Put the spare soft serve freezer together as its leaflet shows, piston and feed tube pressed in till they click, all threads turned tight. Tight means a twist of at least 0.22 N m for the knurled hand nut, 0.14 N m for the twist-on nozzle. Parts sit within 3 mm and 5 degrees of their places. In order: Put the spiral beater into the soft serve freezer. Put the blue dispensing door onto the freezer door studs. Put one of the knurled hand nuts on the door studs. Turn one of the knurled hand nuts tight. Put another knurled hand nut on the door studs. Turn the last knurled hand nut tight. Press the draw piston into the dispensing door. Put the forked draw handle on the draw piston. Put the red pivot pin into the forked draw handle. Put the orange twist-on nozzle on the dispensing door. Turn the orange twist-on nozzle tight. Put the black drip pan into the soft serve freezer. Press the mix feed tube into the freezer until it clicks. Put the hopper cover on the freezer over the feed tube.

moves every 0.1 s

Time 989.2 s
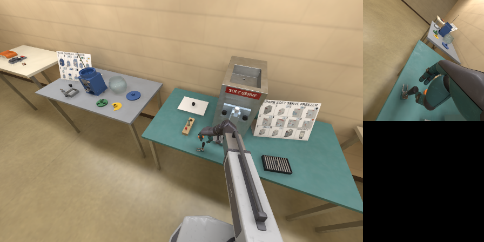C549 R541710387500600500414500552029t515527621i524570623m506570622r491531578l482532570e563652352 E521548

R499528500
R500521500
R501511500
hold
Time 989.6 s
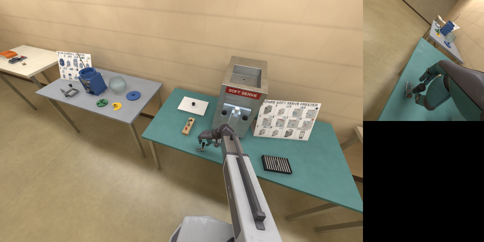C549 R540718387500600500414500552030t515525622i524570623m506570622r491532578l481532570e563660352 E521548

R501500500
hold
Rt500502500i500497500m500499500
Rt500505500i500494500m500496500
Ri500494500
Rt500504500i500494499m500496500
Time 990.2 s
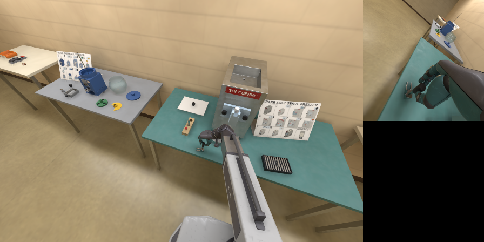C549 R540718387500600500414500552021t515529622i524565623m506566622r491532578l481532570e563660352 E521548

Rt500504500i500494499m500496500
Rt500504500i500495499m500496500
Rt500499500i500501500m500496500
Ri500503501m500496501
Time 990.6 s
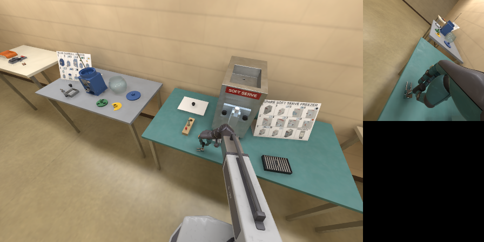C549 R540718387500600500414500552017t515530622i524562623m506562623r491532578l481532570e563660352 E521548

Rm500496500
Rt500504499i499500500m500500499
Rt501510497i499496499m500498498r500499497l501500498
Rr500499496l502499496
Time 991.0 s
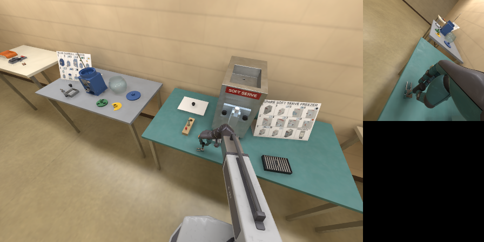C549 R540718387500600500414500552015t516532621i523563623m506561622r491531577l482532569e563660352 E521548

Rt500508498i500496499m500495498r500499496
Rt500509498i500495499m500494498r500499496l502500496
Rt500511497m499493497r500499496l502500496
Ri499495499r500499496l501500496
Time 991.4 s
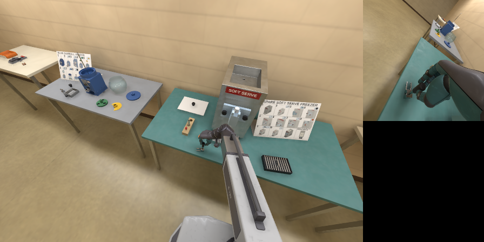C549 R540718387500600500414500552014t515533622i524562623m506561622r491530573l483531564e563660352 E521548

Rt501512496i499494499r500499496l501499496
R501498500r500499496l500499496
R501487500r500499496
R502475500r500499496l500500498
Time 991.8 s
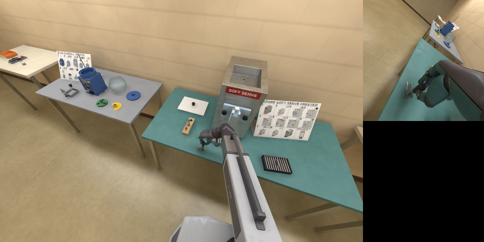C549 R540716386500600500414500552013t515533622i524561623m505560622r492529569l483530559e563658352 E521548

R504465501500503500500r500500496l501501498
R507459501500508500500m500493498r500500496
R513454502500516500500t502514495i498493498
R519451503500522500500t502516494i498492498m500492497r500500497
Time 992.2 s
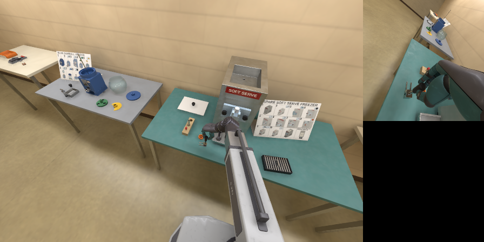C549 R544697387500600500424501565013t515533622i523562623m506560623r492528566l484531557e564644349 E521548

R521448503500525501500t502517494m500491496
R520448503500524501500
R519448503500523500500i499491498
R518448503500523499500
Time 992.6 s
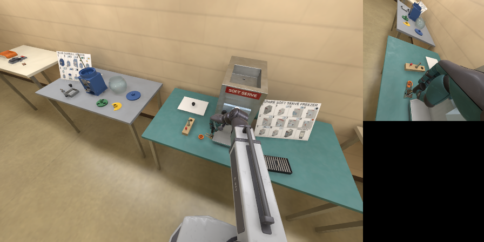C549 R552675388500600500451500587013t516533622i523561623m506560623r492529565l484531556e565626342 E521548

R518447503500523499500
R518447503500522500500
R519448503500522500500
R520448504500524500500
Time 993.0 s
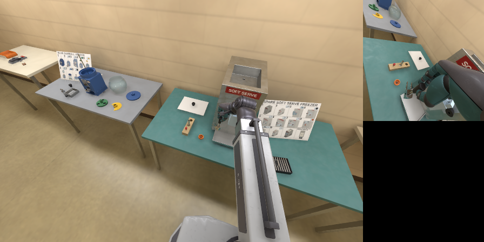C549 R560652389500600500482500598012t515533622i524561623m506560622r492529565l484531556e565608339 E521548

R520449504500525500500
R521450504500526499500
R523452504499528499500
R524457504499530500500
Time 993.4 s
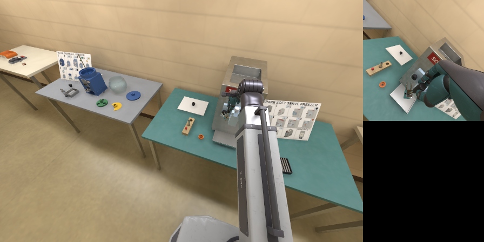C549 R568631391499600500522500598012t515533622i524561623m506560622r492529565l484531556e563591339 E521548

R525467505500531500500
R525479505500531499500
R525495506499530499500
R524508509499528499500
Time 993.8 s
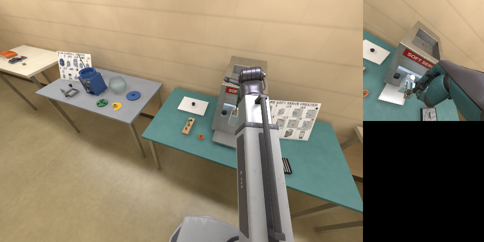C549 R578625393499600500561500579012t515533622i524561623m506560622r492529565l484531556e562582344 E521548

R520516516499519499500t501517493m500493497
R514516520499508499500
R508511514
R504504506
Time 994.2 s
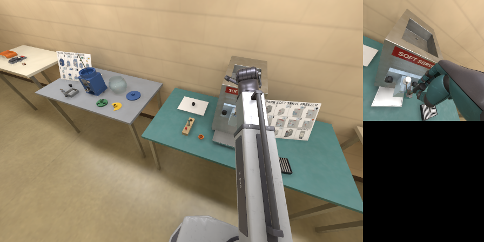C549 R583630399500600500571500571012t515533622i524561623m506560622r492529565l484531556e563586353 E521548

R502501501500500500500
R501500500
hold
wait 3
R502504500501501499500
